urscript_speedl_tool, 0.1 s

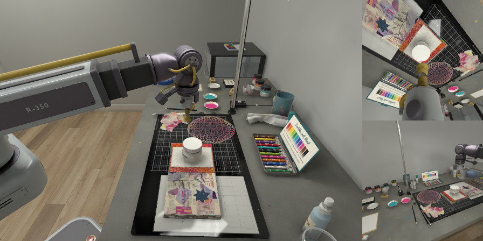R 15 367 560, 0 100 0, -78 0 62, 40. Camera 553, -1 55 84, 100 1 0

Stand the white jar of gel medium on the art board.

halt
